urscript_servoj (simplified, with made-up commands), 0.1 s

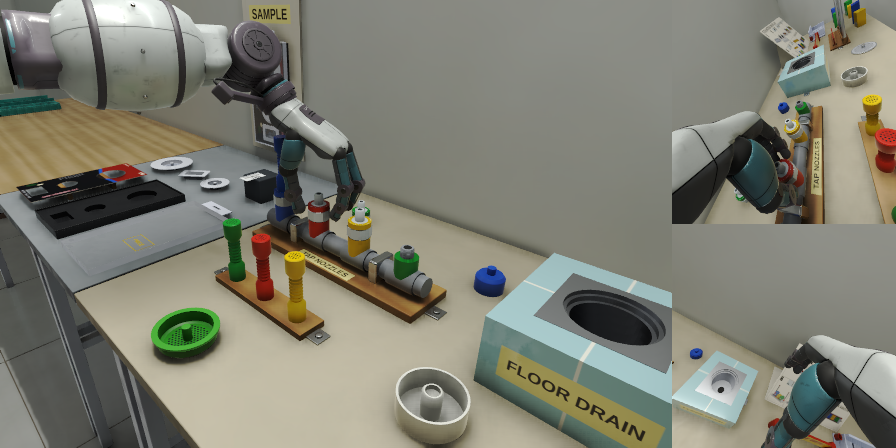R joints 152 31 -78 105 83 -98 72, 695 0 354, 0 0 -100, 100 0 0, 119, tips 21 -14 152, 30 130 154, 6 130 155. L joints -2 107 34 86 133 -63 -55, 712 552 94, -2 0 -100, -61 79 1, 43, tips 22 -26 153, 34 -90 155, 9 -90 154. Torso joints 278. Base. Camera 311 22 379, 57 69 -43, 77 -64 0
right: servoj([2.6612, 0.5418, -1.3683, 1.8301, 1.4425, -1.7124, 1.2646])
right: rq_move(0)
right: set_thumb([0.021, -0.014, 0.152])
right: set_index([0.030, 0.130, 0.154])
right: set_middle([0.006, 0.130, 0.155])
left: servoj([-0.0273, 1.8601, 0.5935, 1.5053, 2.3187, -1.0991, -0.9546])
left: rq_move(162)
left: set_thumb([0.022, -0.026, 0.153])
left: set_index([0.034, -0.090, 0.155])
left: set_middle([0.009, -0.090, 0.154])
set_torso([0.278])
set_base([0.000, 0.000, 0.0000])

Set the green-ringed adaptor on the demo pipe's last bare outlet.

right: servoj([2.6602, 0.5419, -1.3691, 1.8282, 1.4413, -1.7112, 1.2624])
left: servoj([0.1302, 1.8057, 0.4810, 1.6410, 2.0547, -0.9507, -0.4813])
left: rq_move(164)
left: set_thumb([0.022, -0.027, 0.153])
